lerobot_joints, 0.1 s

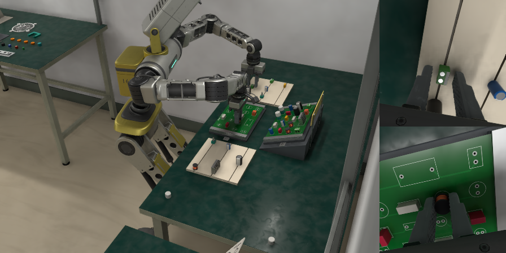R joints 99 7 -111 95 -82 69 97, 386 27 826, -1 0 -100, -20 -98 1, 18. L joints 73 73 -84 105 83 -81 -70, 403 367 814, 0 0 -100, 98 -21 0, 28. Torso joints 343. Base. Camera 628 -1536 1936, -23 78 -59, 97 25 -5
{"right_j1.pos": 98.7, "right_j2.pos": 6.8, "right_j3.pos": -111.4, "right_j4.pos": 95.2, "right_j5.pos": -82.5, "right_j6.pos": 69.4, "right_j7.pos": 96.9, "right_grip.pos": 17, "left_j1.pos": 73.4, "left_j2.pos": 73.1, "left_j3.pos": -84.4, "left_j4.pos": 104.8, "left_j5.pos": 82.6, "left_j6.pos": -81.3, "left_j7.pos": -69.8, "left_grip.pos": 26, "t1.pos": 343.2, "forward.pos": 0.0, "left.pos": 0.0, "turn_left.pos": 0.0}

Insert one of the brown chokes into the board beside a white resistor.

{"right_j1.pos": 98.3, "right_j2.pos": 6.7, "right_j3.pos": -111.7, "right_j4.pos": 95.1, "right_j5.pos": -82.9, "right_j6.pos": 69.1, "right_j7.pos": 97.0, "right_grip.pos": 0, "left_j1.pos": 72.8, "left_j2.pos": 72.9, "left_j3.pos": -84.6, "left_j4.pos": 104.6, "left_j5.pos": 82.3, "left_j6.pos": -80.5, "left_j7.pos": -69.8, "left_grip.pos": 26, "t1.pos": 343.3, "forward.pos": 0.0, "left.pos": 0.0, "turn_left.pos": 0.0}
